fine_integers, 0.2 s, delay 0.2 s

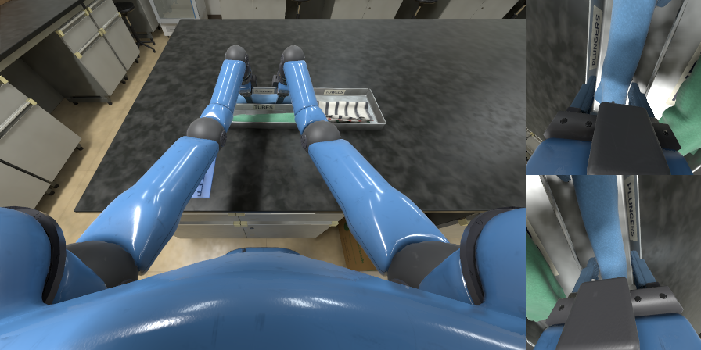R 827 -74 829, 43 11 -90, 90 -1 43, 60. L 829 59 830, 43 -13 -89, -90 1 -43, 60. Base. Head 0 60. Camera 97 0 1345, 50 0 -87, 0 -100 0
82688,-7437,82946,20035,20291,5736,6005,82924,5925,82957,-19787,20611,-5925,6046,0,0,0,7,10458

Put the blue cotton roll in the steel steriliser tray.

81635,-7654,85446,20096,20342,5657,6604,81793,6166,85408,-19854,20668,-5838,6547,-3,5,-2,12,10458
